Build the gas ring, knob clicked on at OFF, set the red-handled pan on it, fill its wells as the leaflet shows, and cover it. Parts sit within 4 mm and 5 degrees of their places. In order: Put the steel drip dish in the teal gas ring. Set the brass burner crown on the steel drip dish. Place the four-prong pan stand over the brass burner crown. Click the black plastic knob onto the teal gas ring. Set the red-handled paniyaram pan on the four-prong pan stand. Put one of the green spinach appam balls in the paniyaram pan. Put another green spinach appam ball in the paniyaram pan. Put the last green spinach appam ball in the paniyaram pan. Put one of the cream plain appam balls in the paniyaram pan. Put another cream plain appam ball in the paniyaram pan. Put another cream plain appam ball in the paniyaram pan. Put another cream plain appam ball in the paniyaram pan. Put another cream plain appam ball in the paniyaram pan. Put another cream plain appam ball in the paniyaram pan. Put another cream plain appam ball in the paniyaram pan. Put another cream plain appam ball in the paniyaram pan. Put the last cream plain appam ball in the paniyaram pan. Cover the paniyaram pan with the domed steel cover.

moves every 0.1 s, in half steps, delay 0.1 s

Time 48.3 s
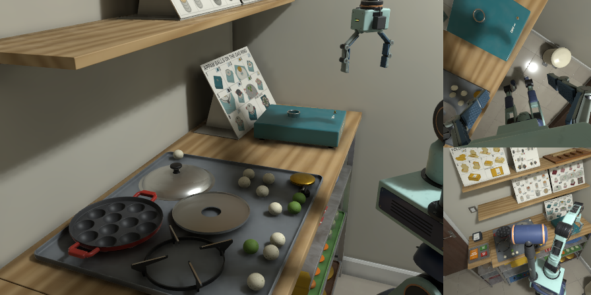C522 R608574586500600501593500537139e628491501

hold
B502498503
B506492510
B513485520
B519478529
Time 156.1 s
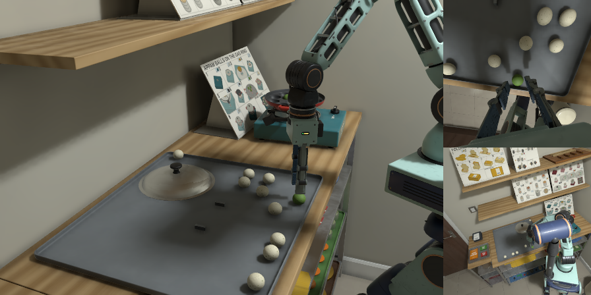C522 R546629502499600499497501600042e603501534

R502530499500500500500
R502522499
R500514500
R500510500
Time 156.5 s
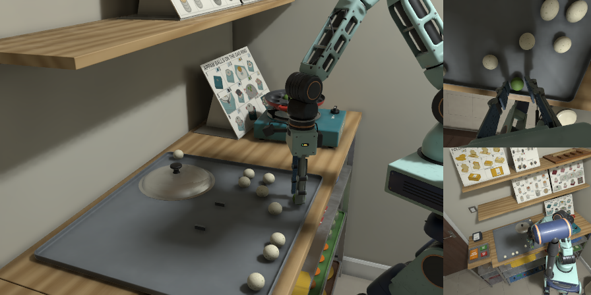C522 R546635502499600499497501600042e600503534

R500506500
hold
hold
R498500501500500500494
hold
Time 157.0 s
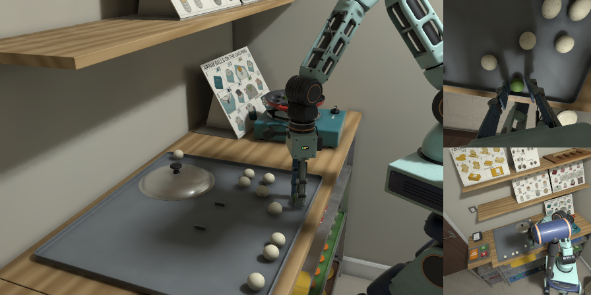C522 R546636501499600499497501600042e599504534

hold
hold
R500500500500500500497
hold
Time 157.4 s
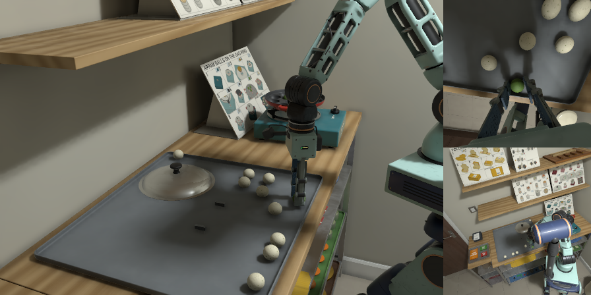C522 R546636502499600499497501600035e599504534

hold
hold
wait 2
R500496500
R502484499
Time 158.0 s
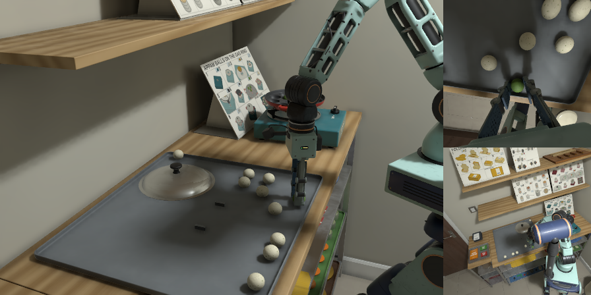C522 R546636502499600499497501600033e599504534

R502470499
R500462500
R500464500
R500470500
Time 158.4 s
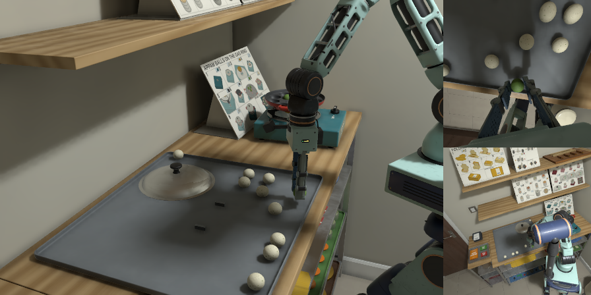C522 R546630502499600499497501600033e604500533

R500478500
R500488500
hold
R500500500
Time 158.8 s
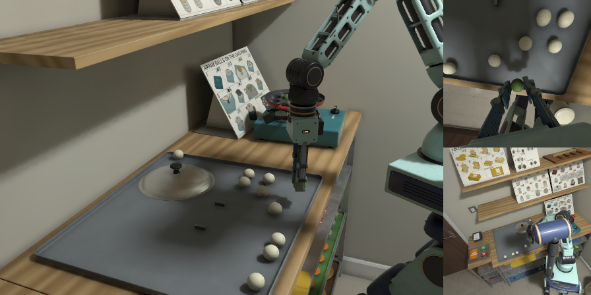C522 R546626502499600499497501600033e607499533

hold
R499498503
R503490524500496500500
R506480548500492500500
R510470576500488500500e545490526
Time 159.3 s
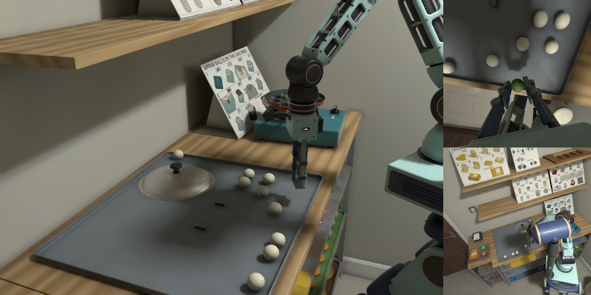C522 R546624507499600499494501600033e610498534

R510464592500484500500
R512460603499482498500
R512460603499480498500
R511462601500480500500
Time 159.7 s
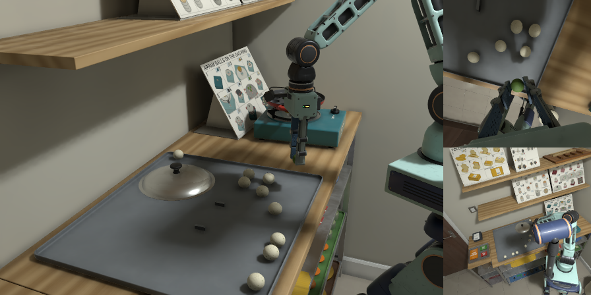C522 R548615528499600499481501598033e621496540

R512460603502478499500
R511458601502476499500
R509458602502474499500e532506529
R511460601502474499500
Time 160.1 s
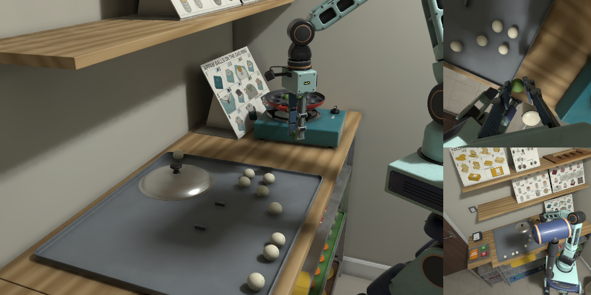C522 R550606551499600499464500593033e629496545

R510462604502474499500
R509466602500472500500
R510468604500472500500
R513474608502474499500
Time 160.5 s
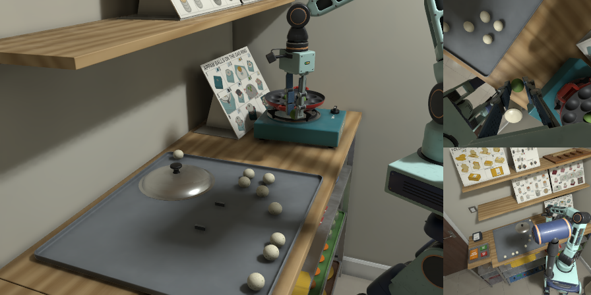C522 R552598574499600499445500584033e634500554

R512480610502476499500
R511488609503478501500
R513496612501478502500e507540557
R514502609500480500500e501546558
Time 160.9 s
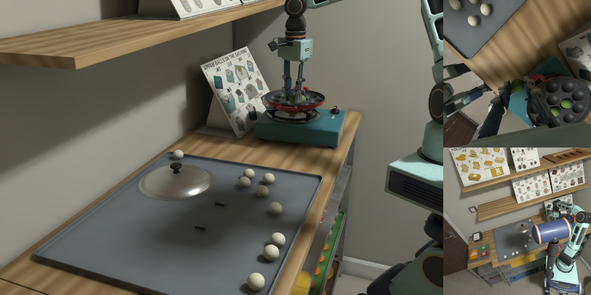C522 R555595598499600499432500573033e635507565

R513508612502482499500e494548555
R513512605503482501500
R513516598503484501500
R510516576
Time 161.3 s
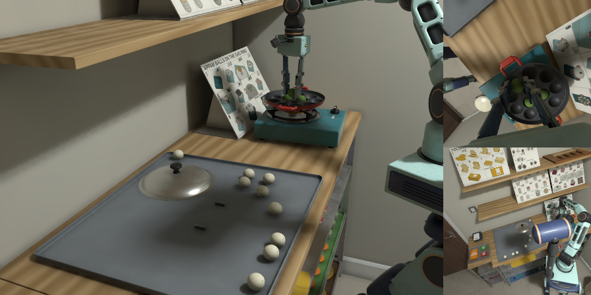C522 R558597621499600499423500563033e634518576

R504516552502496499500
R501522525
R500532507
R500530500
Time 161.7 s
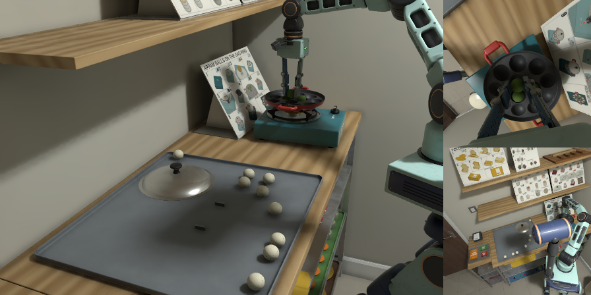C522 R558603629500600500421500562033e632523580

R499524498
R500516500
R500510500501500502505
hold
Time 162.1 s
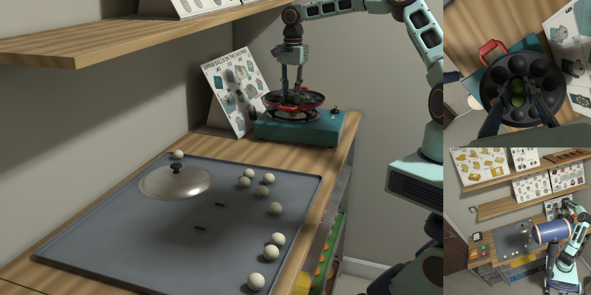C522 R558607629499600500422499562036e632523581

hold
hold
hold
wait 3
R500482500
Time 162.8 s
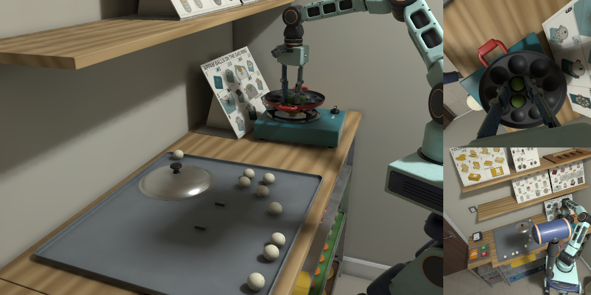C522 R558607629499600500422499562038e632523581

R499464498
R499462494
R497470488500502500504
R487480463499506498500
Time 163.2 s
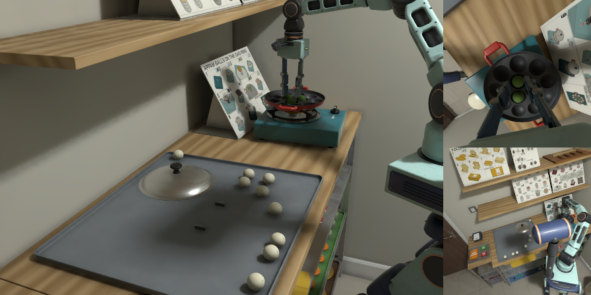C522 R558600627499600500422499562039e632520578

R478486434499508498500e501476478
R470492413500510500500
R469494404500514500500
R466498396498514501500
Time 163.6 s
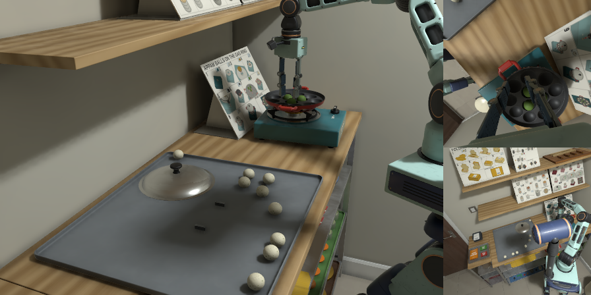C522 R552597610499600500427499569042e632513572

R465504395498516501500
R467512398500518500500
R467518398499518498500
R469526401497518499500e476488477
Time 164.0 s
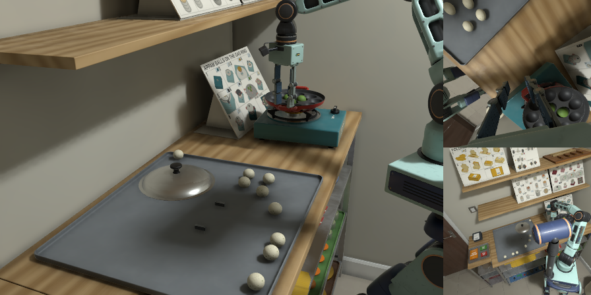C522 R545600587500600501437499577042e628507563

R469536404498520501500e475492483
R469544404498520501500e470496481
R470548403500520500500e462498481
R472548409500518500500
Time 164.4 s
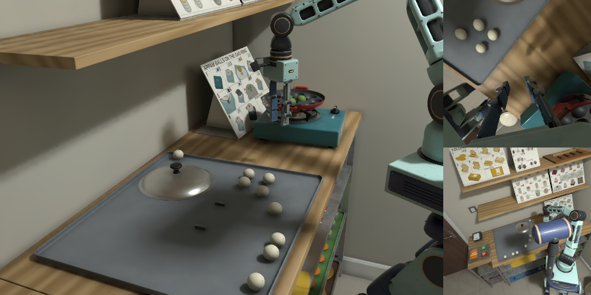C522 R539609565500600500449500586042e621506559

R472550409498516501500
R472550409498514501500
R471546412500514500500
R473542418500512500500
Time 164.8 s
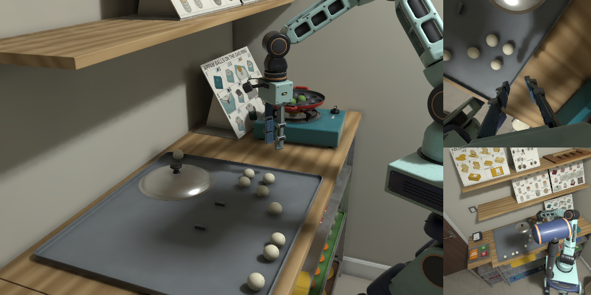C522 R533619545500600500459500591042e610507555

R478536431498508501500
R485524453499504503500
R489516467
R493510478
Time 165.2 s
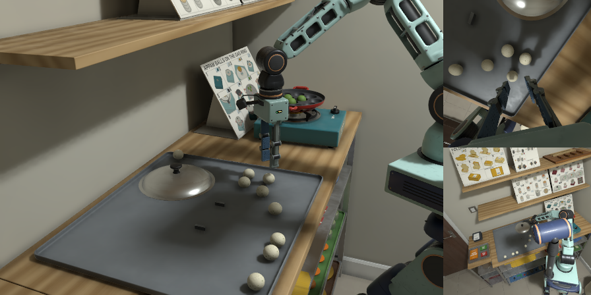C522 R529625534499600500463500593042e603509551

R496508486
R497506492
R497504495
R498502497
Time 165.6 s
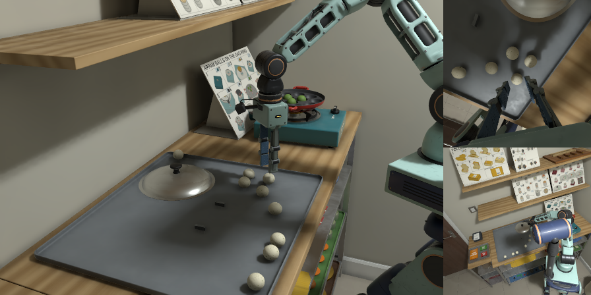C522 R529627531499600499463500593042e602510551

hold
hold
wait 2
R500516500499502498500
R498532501
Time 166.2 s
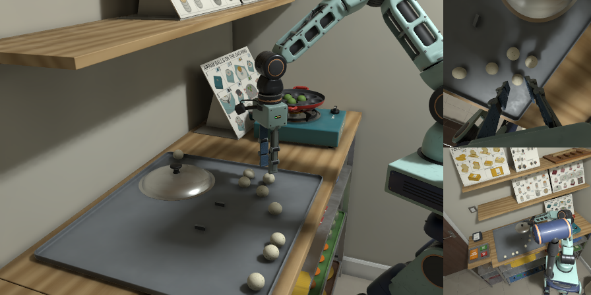C522 R529628531500600499463501593042e601510551

R498536501
R500530500
R502520499
R500514500
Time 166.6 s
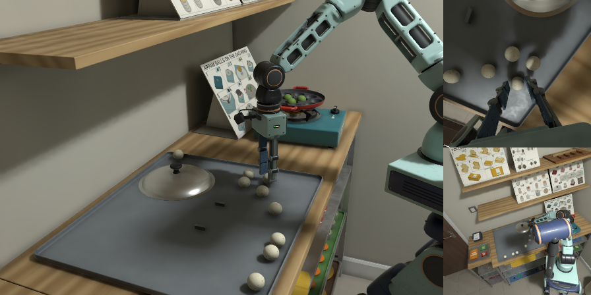C522 R529635531500600499464501593042e598513552

R501510502
R500508500
hold
hold
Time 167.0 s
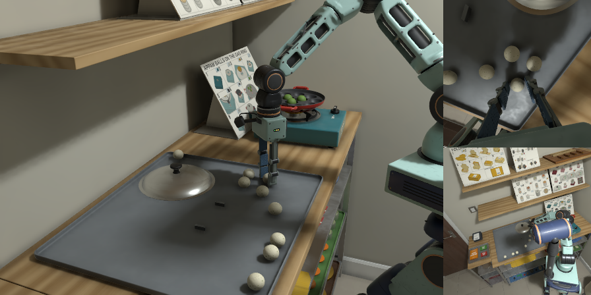C522 R529636531500600499464501593042e597514552

R500500500500500500493
hold
hold
hold
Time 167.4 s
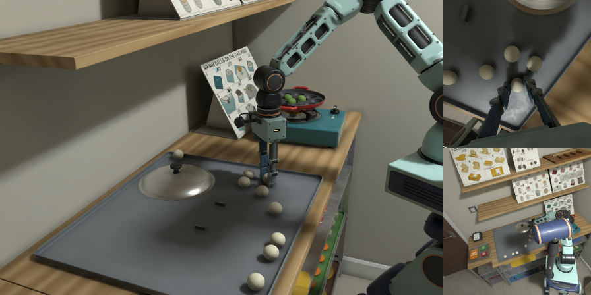C522 R529636531500600499464501593035e597514552

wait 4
R500500500500500500497
R500498500
R500496500
R500484500
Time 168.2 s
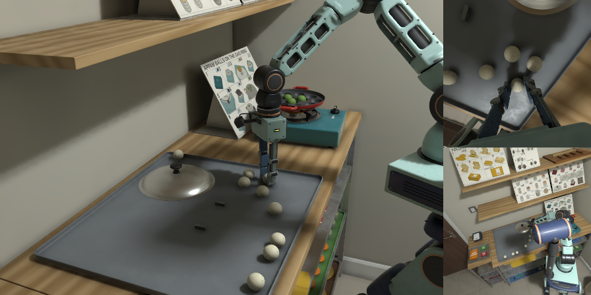C522 R529636531500600499464501593033e597514552

R500472500
R500462500e519488500
R500462500
R500470500
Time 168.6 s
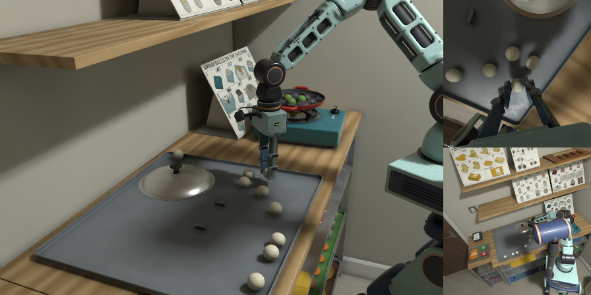C522 R529630531500600499463501593033e600511552

R500478500
R500488500500500500500
hold
hold
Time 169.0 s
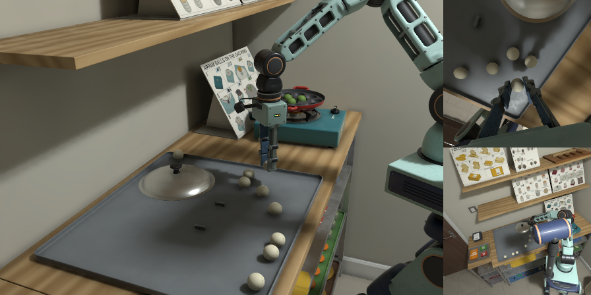C522 R529626531500600499464501593033e602510551

R510490520500506500500
R522476543500512500500
R533464564500518500500
R538458580500522500500
